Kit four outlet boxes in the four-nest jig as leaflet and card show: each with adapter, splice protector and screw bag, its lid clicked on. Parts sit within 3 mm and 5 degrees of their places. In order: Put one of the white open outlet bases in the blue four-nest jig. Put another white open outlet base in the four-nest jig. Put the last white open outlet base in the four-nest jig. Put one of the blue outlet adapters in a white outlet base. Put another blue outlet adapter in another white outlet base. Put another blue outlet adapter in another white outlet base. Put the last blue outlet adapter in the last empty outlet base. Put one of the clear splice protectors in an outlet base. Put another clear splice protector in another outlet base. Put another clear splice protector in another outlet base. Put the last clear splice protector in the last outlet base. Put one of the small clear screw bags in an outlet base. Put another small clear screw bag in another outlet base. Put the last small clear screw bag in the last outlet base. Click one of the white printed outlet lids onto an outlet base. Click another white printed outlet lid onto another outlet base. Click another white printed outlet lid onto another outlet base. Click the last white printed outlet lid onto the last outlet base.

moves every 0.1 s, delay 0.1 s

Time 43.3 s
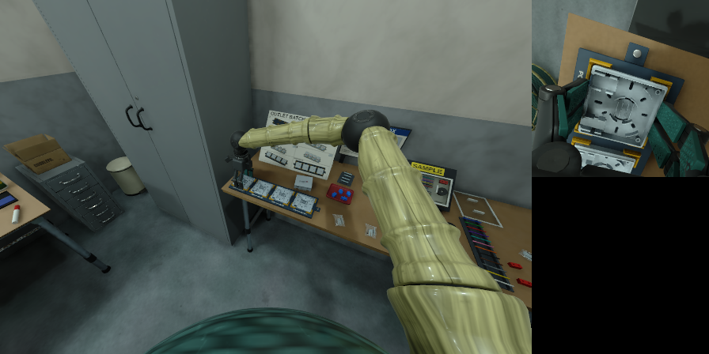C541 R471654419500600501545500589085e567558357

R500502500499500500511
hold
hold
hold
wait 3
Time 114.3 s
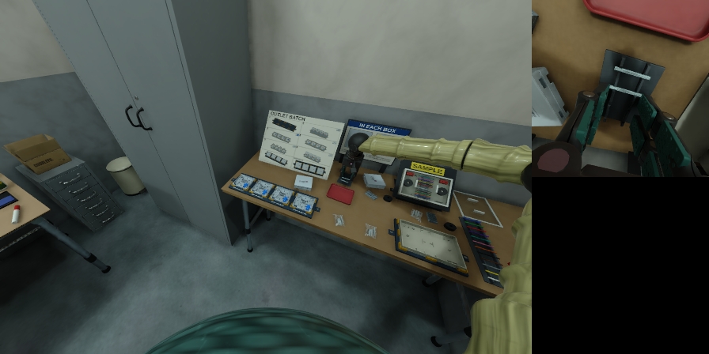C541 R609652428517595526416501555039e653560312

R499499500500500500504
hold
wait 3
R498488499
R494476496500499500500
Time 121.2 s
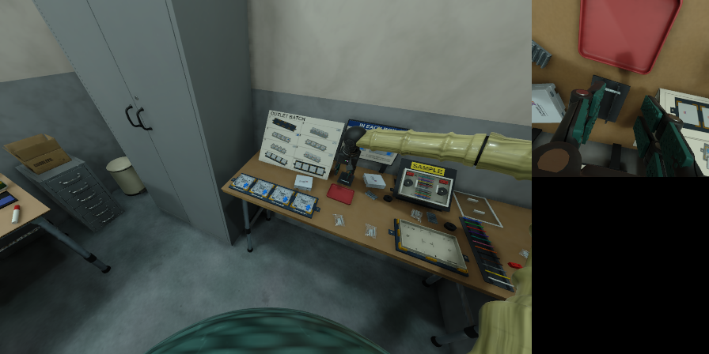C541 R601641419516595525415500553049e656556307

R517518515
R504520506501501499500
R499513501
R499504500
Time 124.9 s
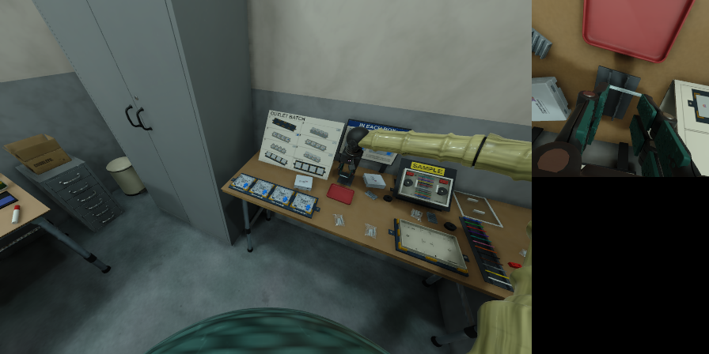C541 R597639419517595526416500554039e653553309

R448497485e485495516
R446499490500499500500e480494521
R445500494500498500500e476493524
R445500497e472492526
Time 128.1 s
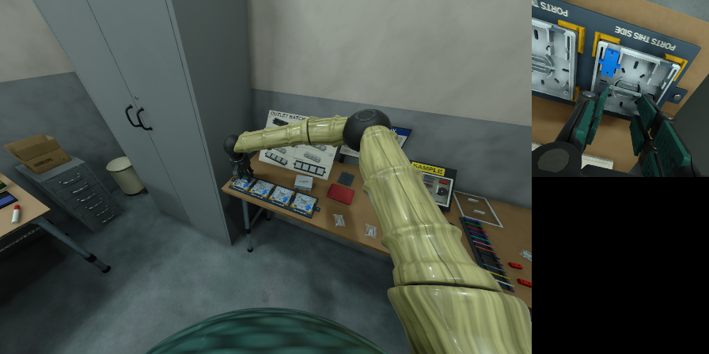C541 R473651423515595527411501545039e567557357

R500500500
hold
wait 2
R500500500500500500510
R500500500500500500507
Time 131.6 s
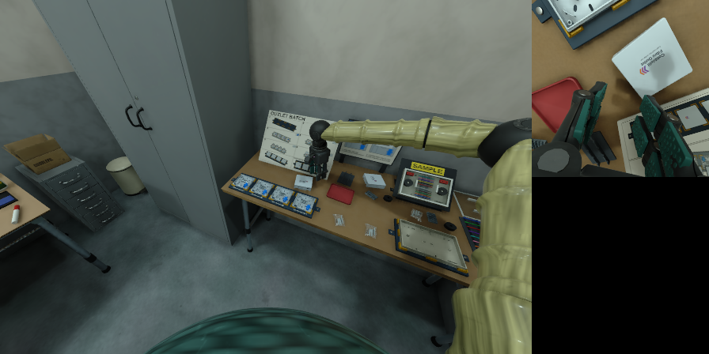C541 R563639414516599506466500594046e635551327

R501499499 B500500466
R502499498 B500500453
R502500499 B500500442
B500500434
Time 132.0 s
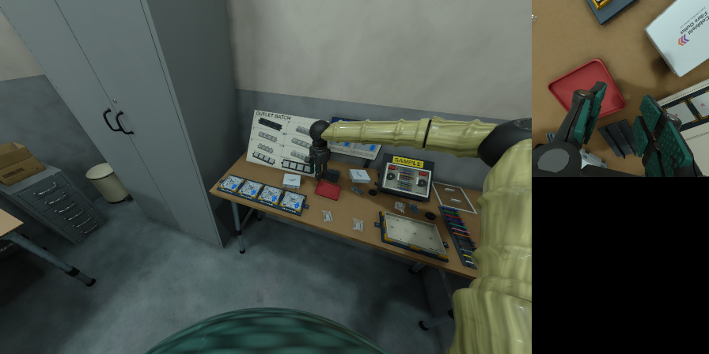C541 R564640414516598506466500594046e638551324

R501499499 B500500428
B500500425
B500500425
B500500431
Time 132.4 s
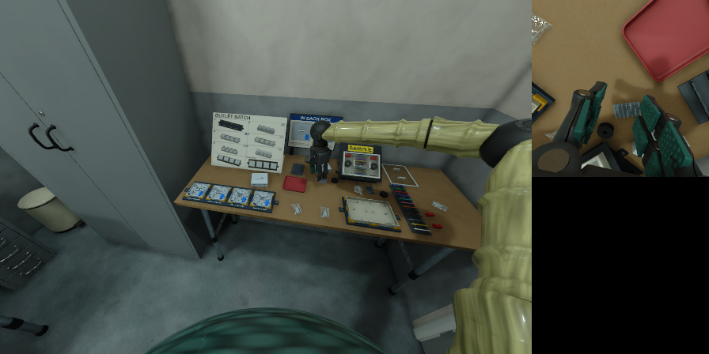C541 R564640414516599506466500594046e638551323

B500500438
B500500447
R498500500 B500500458
B499500472
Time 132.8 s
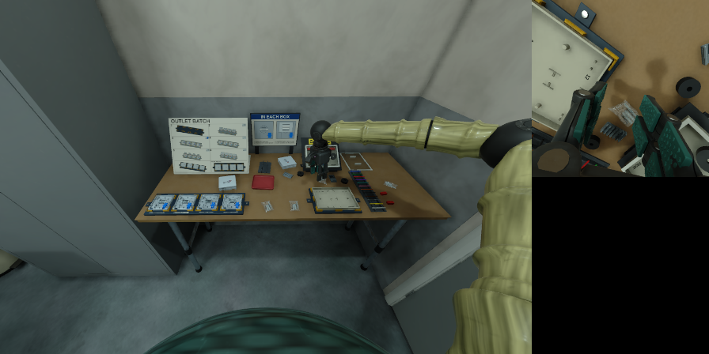C541 R564639414516599506466500594046e637551325

R497500501 B499500487
R496499501
hold
hold
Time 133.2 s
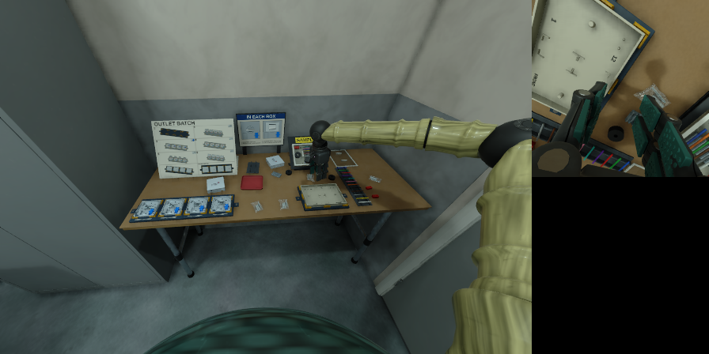C541 R563640414516599506466500594046e635551327

hold
hold
hold
R511500502500504501507
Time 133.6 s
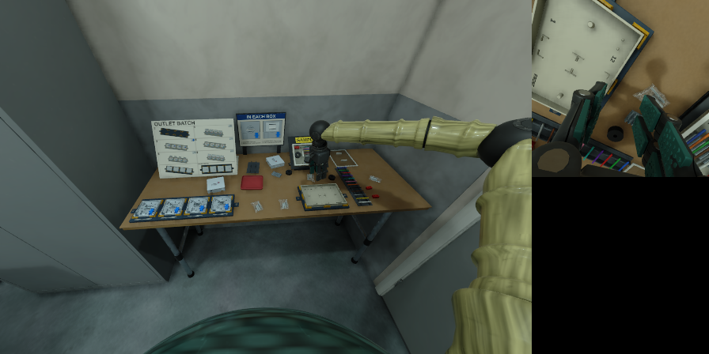C541 R563640414516599506466500594046e635551327

R525500504500508501500
R540500506499512502500
R549499507499515503500
R552499507499517503500
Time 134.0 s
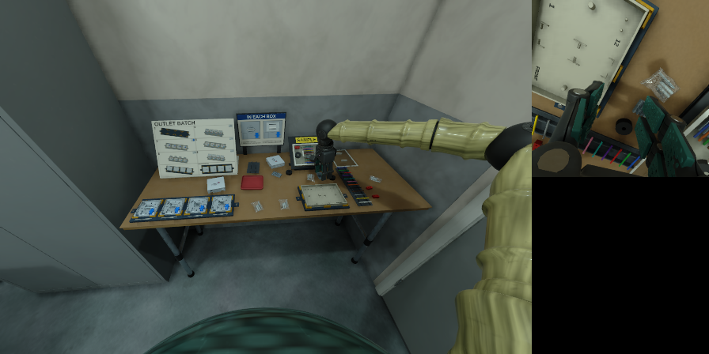C541 R576640416514599503479500598053e641553322

R553499508500517503500
R554500509500517503500
R554500508500517503500e517510485
R555500507500517502500e516510485
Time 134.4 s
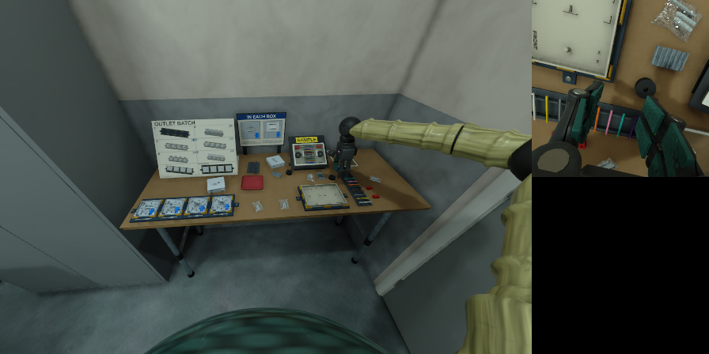C541 R599640420509600499504500600053e649556315

R554499508501517502500
R553500508501517503500
R552500508501517503500
R551503508501516502500
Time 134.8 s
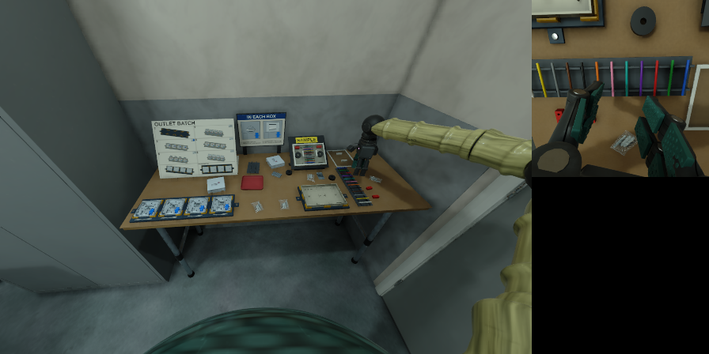C541 R623640423504600498530501595053e654559311

R548506508502515502500
R543512507502513501500
R535517505501511501500
R522522503501507501500
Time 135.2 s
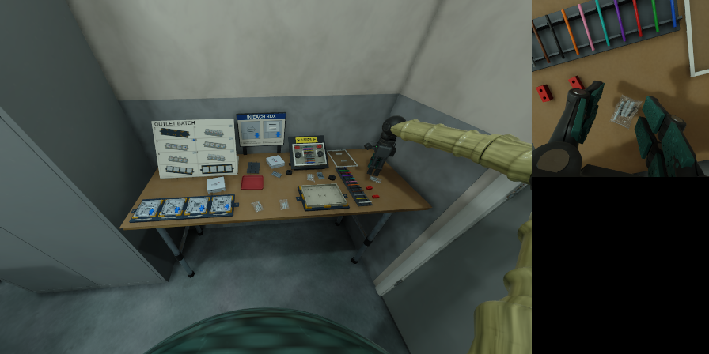C541 R643644426501600499549501587053e655563310

R510522502501504500500
R503514501
hold
hold
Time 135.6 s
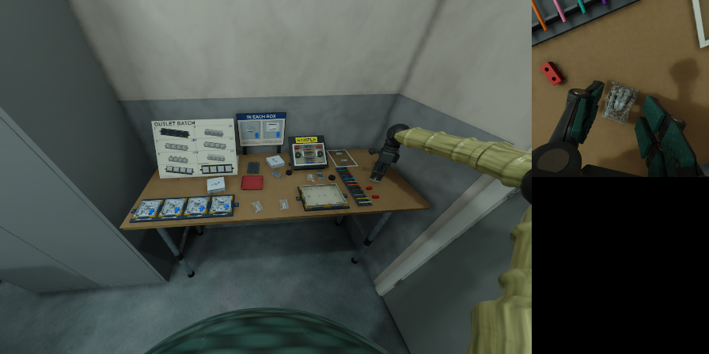C541 R647652427500600500554501584053e655566310

hold
R498499500
hold
hold
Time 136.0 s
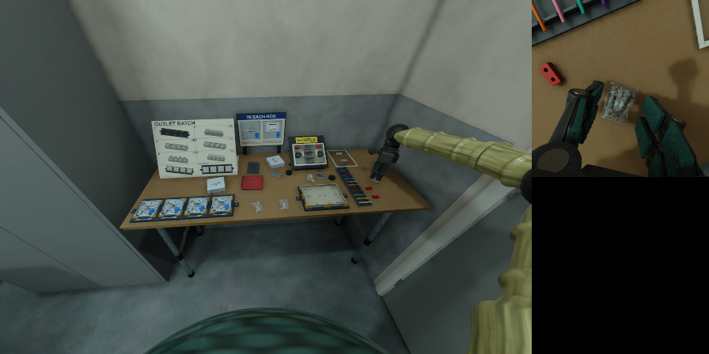C541 R647651427500600500554500584053e655566310

R499498499
hold
hold
hold
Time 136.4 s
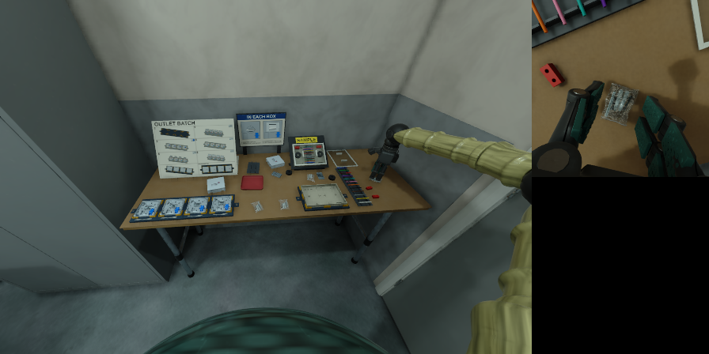C541 R647651427500600500554500584053e655566310

R501507498500498500500
R502514496500497500500
R503516496
R502512498
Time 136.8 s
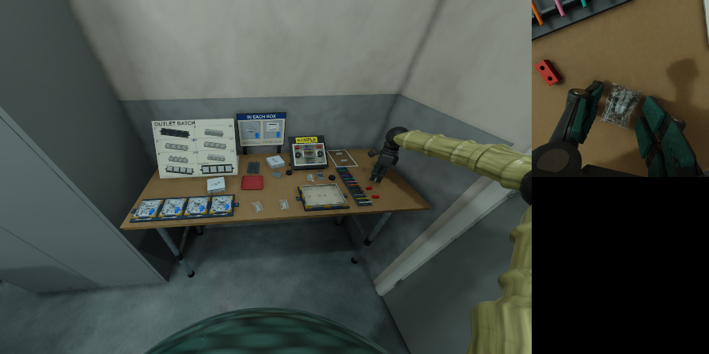C541 R648656426500600500552500586053e655568310

R500506500
hold
R499502500500500500500
R498502500
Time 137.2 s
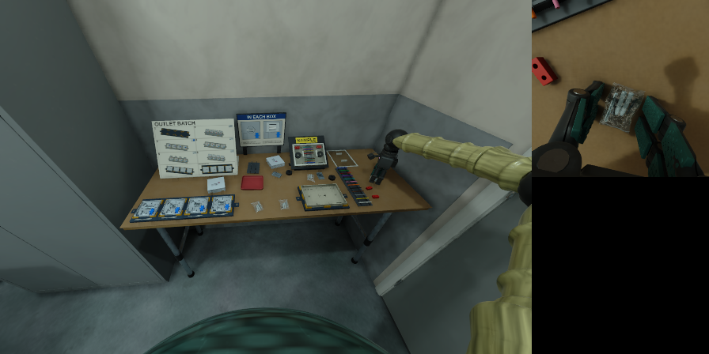C541 R648657426500600500552500586053e656568310

hold
R498502500500500500490
R499502500500500500490
R499502500500500500479
hold
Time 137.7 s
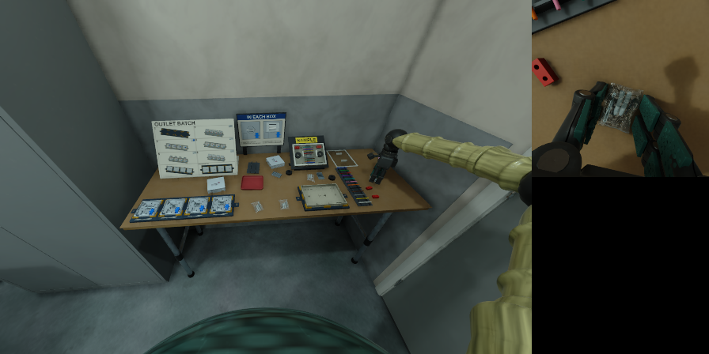C541 R648657426500600500552500586043e656568310

hold
hold
R500503500
hold
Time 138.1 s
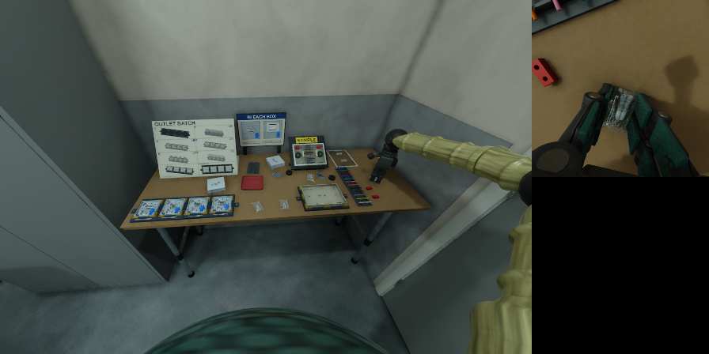C541 R648657426500600500552500586031e656568310

hold
R500501500
R500499500
R500497500
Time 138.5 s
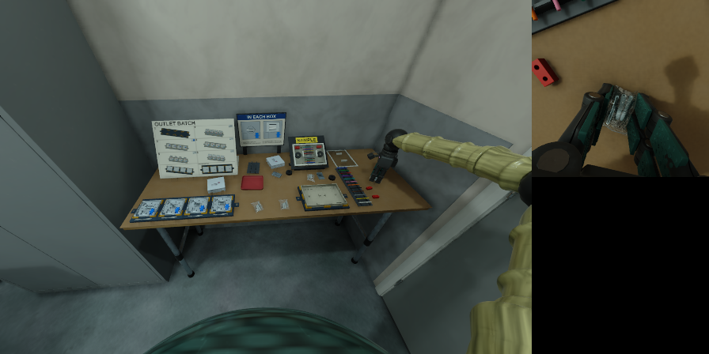C541 R648657426500600500552500586030e656568310

R500493500
R499482499
R496472499500501500500
R488463497500504500500
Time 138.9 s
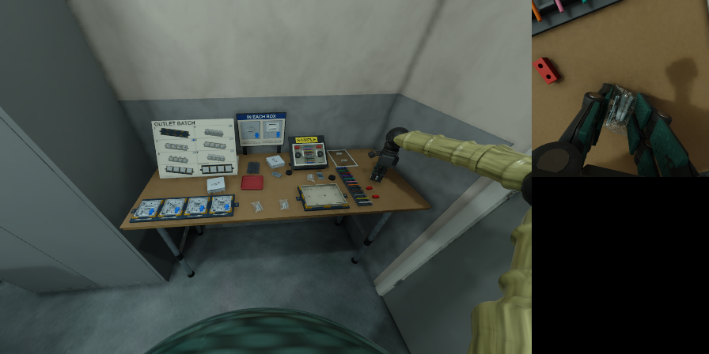C541 R648652426500600500552500586030e656565309

R478459495500508500500
R465465492500513500500e502486494
R455475490499516500500e500490497
R450487489499518500500e497491502
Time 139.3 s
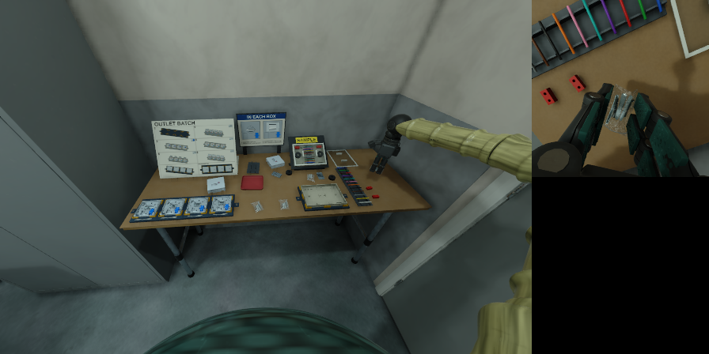C541 R637637423500600501564499577030e657559306

R449493490500519500500
R448498489500519500500
R447499489499519501500
R448500489499519501500
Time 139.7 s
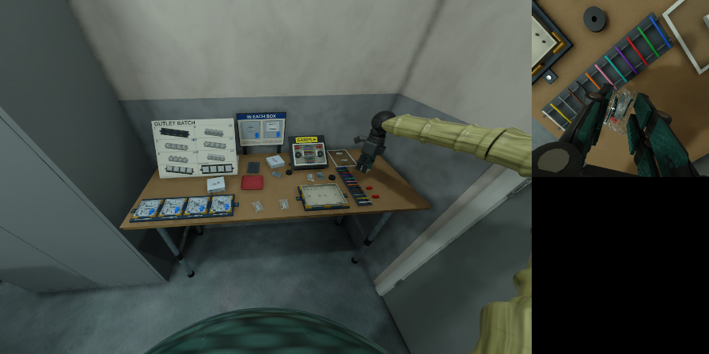C541 R615634419501600501583499556030e655555308

R448500489499519501500
R448500488500519500500
R447499489500519500500
R447499489500519500500e486494514
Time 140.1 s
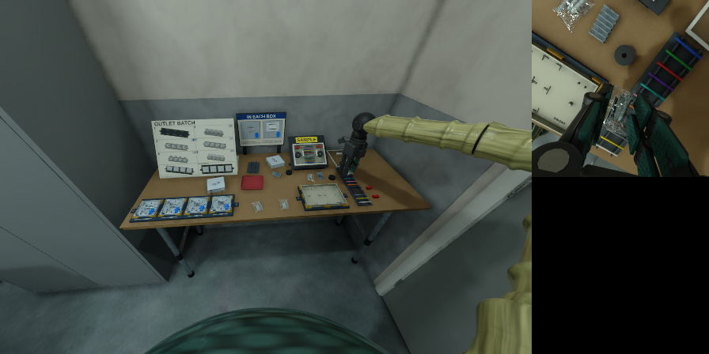C541 R593634414501600500595499531030e649550313

R447499489500519501500
R448500489500519501500
R449499489499519501500
R449500488499519500500
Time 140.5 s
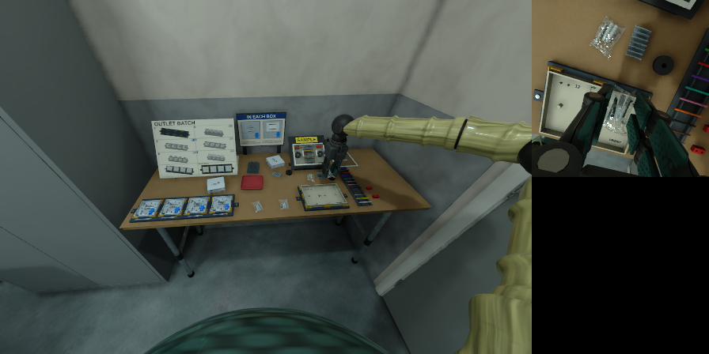C541 R570634410500600500600500503030e642547320

R448500489500519500500
R447500489500519500500
R449499489500519501500e475493518
R449499488500519501500e474494518
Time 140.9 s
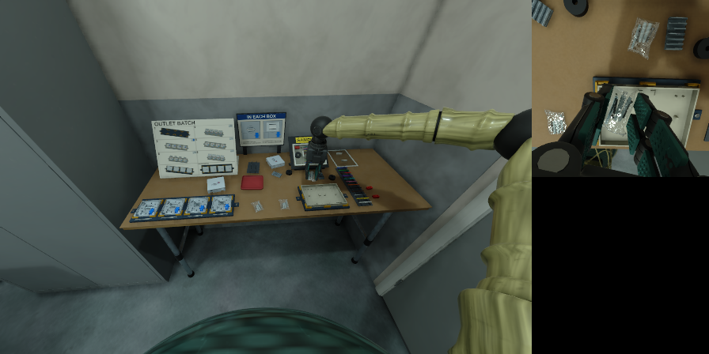C541 R548634405501600500597499475030e631543328

R449500488500519501500e471492518
R448500489500519500500e467491519
R449500489500519500500
R449500489500518500500
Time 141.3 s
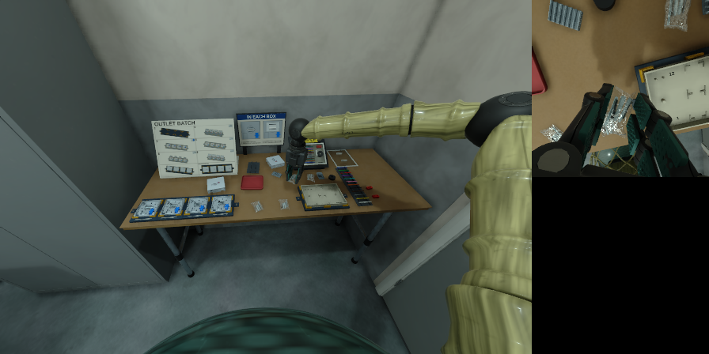C541 R526634400500600500586500448030e617539335

R449500489500519501500
R449499489500519501500
R449499488500519500500
R448499488500519500500
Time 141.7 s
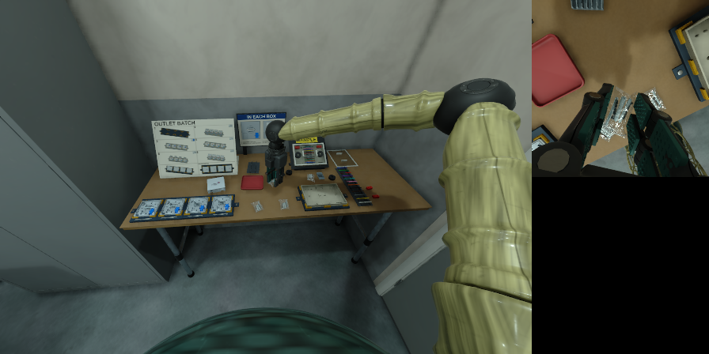C541 R504634396500600500568500426030e600534342

R448500489500519501500e459495513
R449500490500519501500e459497512
R449500489500519500500
R449500488500519500500
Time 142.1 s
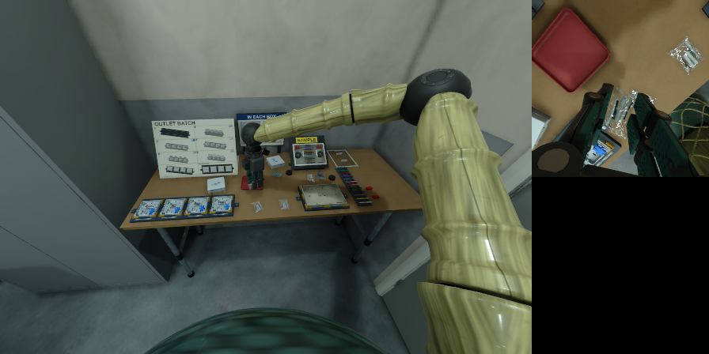C541 R482635391500600500544500410030e582532347

R448500489500519500500
R451503490500518501500
R455507490500516501500
R462513491500514500500
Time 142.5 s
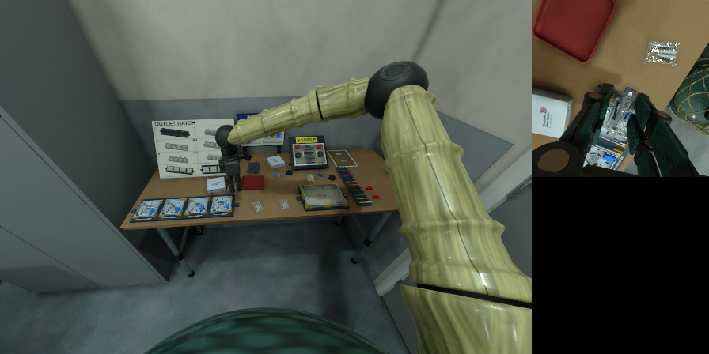C541 R461635386500600500518500402030e562530349

R468518493500511500500
R479522495500507501500
R491521498
R499516499501501500500
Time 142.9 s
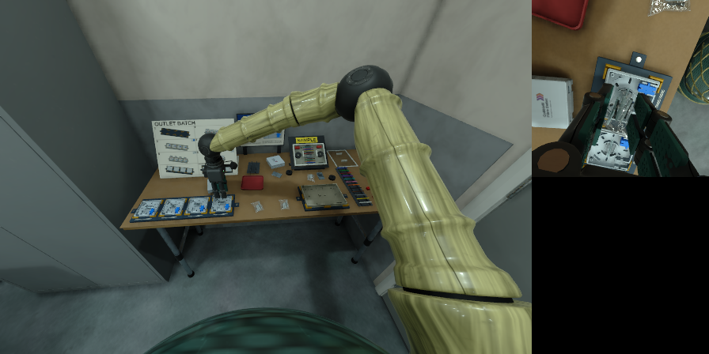C541 R449643384500600499504499400030e552534351

R500509500
hold
R500501500500500501500
hold
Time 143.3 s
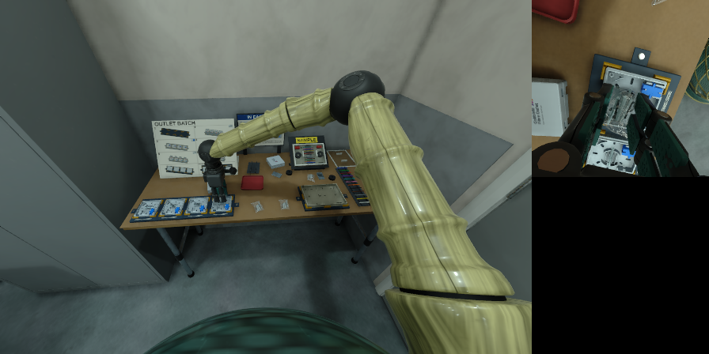C541 R449647384500600500503500400030e551535351

R501500500
hold
hold
R501500500
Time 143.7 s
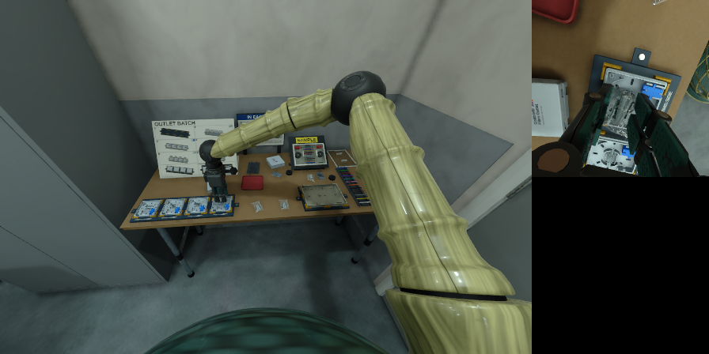C541 R449647384499600500503500400030e551535351

hold
hold
hold
R501503500
R501506500
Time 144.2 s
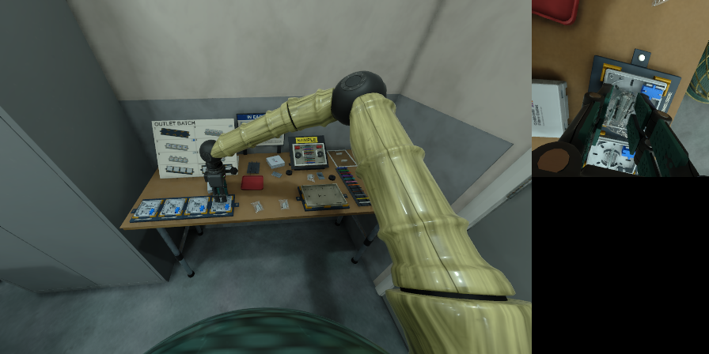C541 R449647384499600500503500400030e551535351

R501508500
R500506500e500507502
R500503500
hold
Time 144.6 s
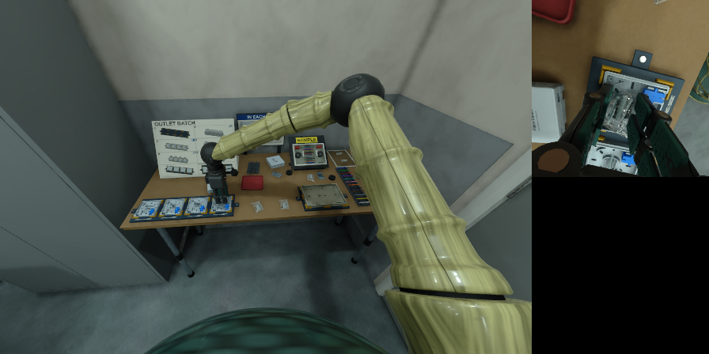C541 R450650384499600500503500400030e552537352

hold
hold
R500501499500500500518
hold
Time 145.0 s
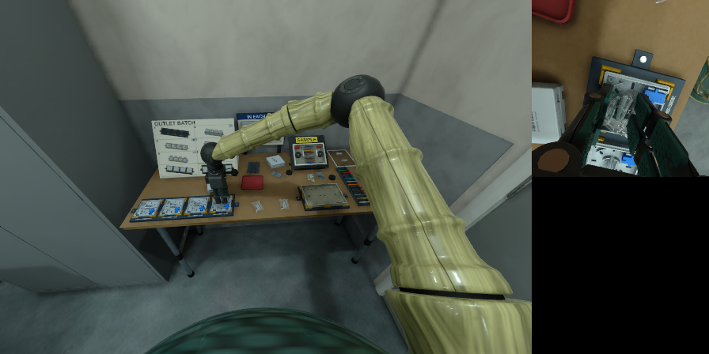C541 R450650384499600500503500400031e552537352

R500500500
hold
hold
hold
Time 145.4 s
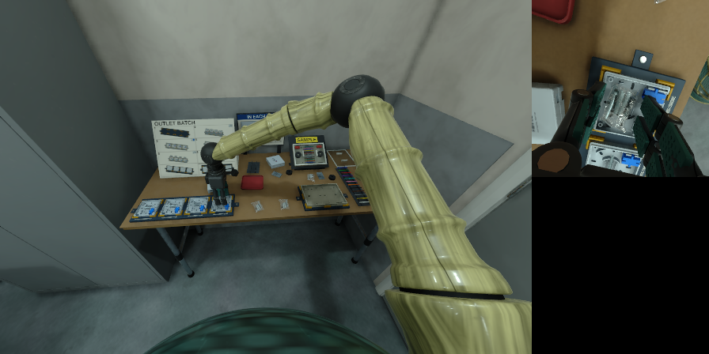C541 R450650384499600500503500400048e552537352

R501488500
R505477502500498500500
R519473508500493500500
R533476514500488500500
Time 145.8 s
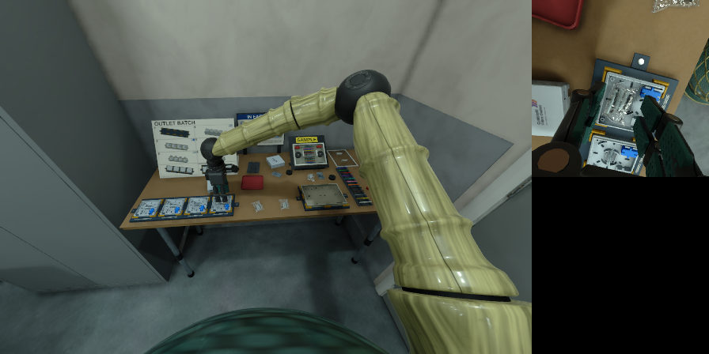C541 R453642385499600500508500400048e557533351

R544484519500485500500
R549492521500483499500
R549498521500482499500
R549499521500482500500
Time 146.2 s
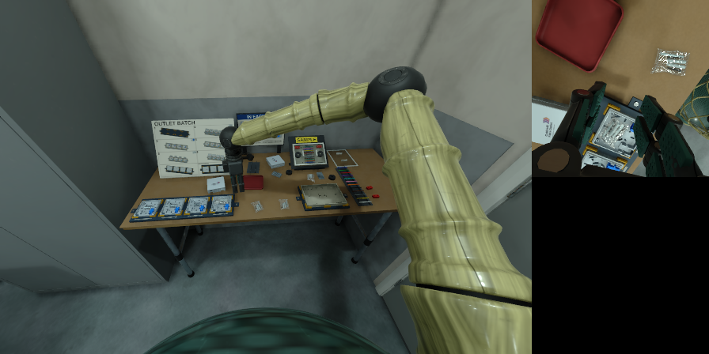C541 R473638394500600500532500405048e574533349

R550500521499482500500
R551500522500482500500
R550500522500483500500
R549499521500483499500
